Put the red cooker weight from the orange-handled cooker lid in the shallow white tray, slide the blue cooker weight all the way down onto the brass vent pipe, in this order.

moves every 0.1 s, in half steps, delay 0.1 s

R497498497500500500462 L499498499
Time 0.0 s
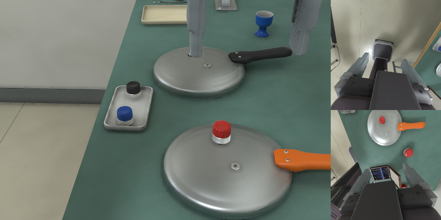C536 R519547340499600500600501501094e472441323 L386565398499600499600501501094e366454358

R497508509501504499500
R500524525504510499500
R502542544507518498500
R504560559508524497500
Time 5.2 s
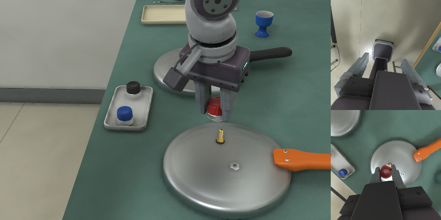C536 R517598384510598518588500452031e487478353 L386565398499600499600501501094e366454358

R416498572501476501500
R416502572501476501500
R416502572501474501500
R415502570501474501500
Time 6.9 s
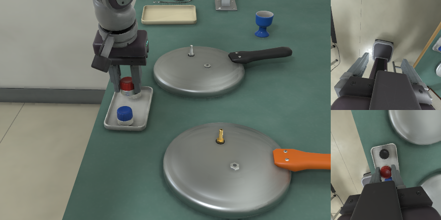C536 R477609418502598520600500491031e464490377 L386565398499600499600501501094e366454358

R499530504
R499534504
R499530501
R499522499
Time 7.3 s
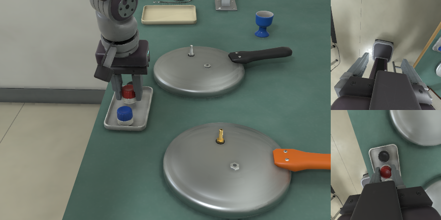C536 R477616419502598520600500491031e464495379 L386565398499600499600501501094e366454358

R497514497
R497506497
hold
hold
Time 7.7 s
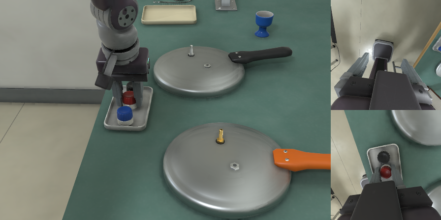C536 R477619419502598520600500491031e464499379 L386565398499600499600501501094e366454358

hold
R499500499501500501513
hold
R497500497500500500500
hold
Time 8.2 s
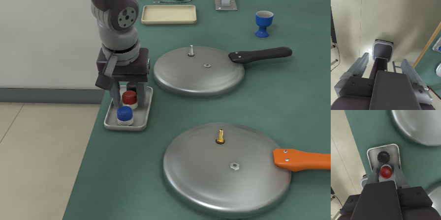C536 R477619419502598521600500491044e464500379 L386565398499600499600501501094e366454358

R499486499
R500466497
R499458496500504500500
R499466496500508500500
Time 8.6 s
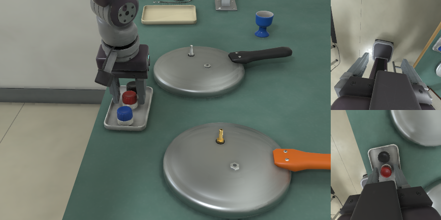C536 R477616419502598521600500491044e464497378 L386565398499600499600501501094e366454358

R499476496499516501500
R499482496499528501500
R499486496499534501500
R498488493499536501500
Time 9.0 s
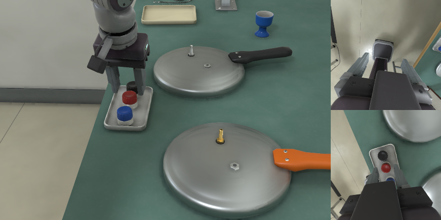C536 R477611419504598520598500478044e464491379 L386565398499600499600501501094e366454358

R498490490499536501500
R498488490499536501500e496488507 Le500502500
R498490487499536501500
R497494486499536501500
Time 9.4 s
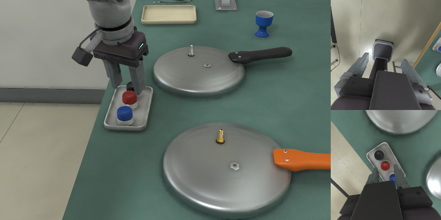C536 R477608417508598517588501453044e463488381 L386565398499600499600501501094e366454358

R497496486500536500500
R497496486500536500500
R496496485499536501500
R496498485499536501500
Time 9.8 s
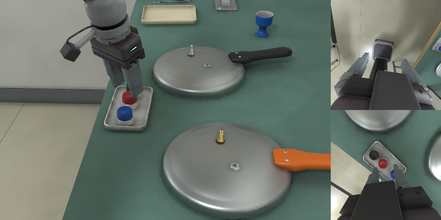C536 R477608415512598514572501431044e461487380 L386565398499600499600501501094e366454358

R496498485499536501500
R497498486499534501500
R496498485499534501500
R496500485499536501500
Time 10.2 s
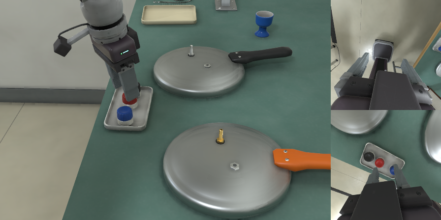C536 R477608412514599509551501414044e459487379 L386565398499600499600501501094e366454358

R496500485499536501500
R496498485500534500500
R497498483500534500500
R497498486500536503500
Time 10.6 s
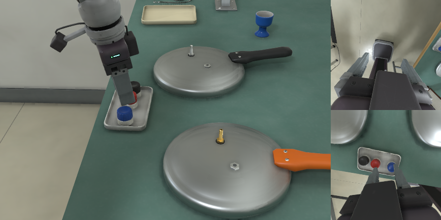C536 R476608409515599505526501404044e458488378 L386565398499600499600501501094e366454358

R496500485500536503500
R496500485499534501500
R496498487499526501500
hold
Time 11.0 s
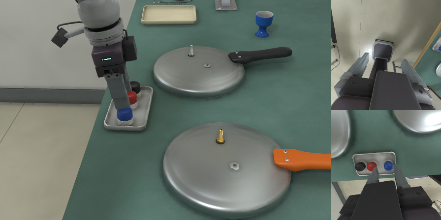C536 R476608406514599500500500400044e458488377 L386565398499600499600501501094e366454358

hold
hold
R498512493
R500528489
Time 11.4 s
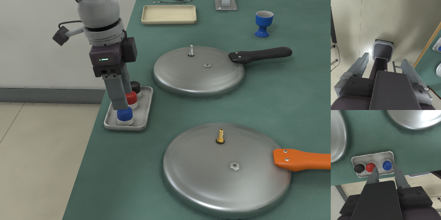C536 R476608405513599499494500400044e458488377 L386565398499600499600501501094e366454358

R498534490
R497530494
R499524496
R499518496
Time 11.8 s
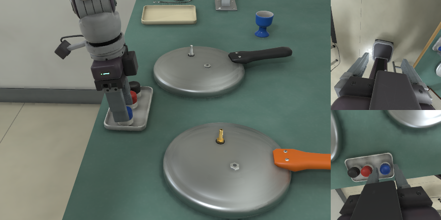C536 R476615404513599499494500400044e459494378 L386565398499600499600501501094e366454358

R499510499
hold
hold
hold
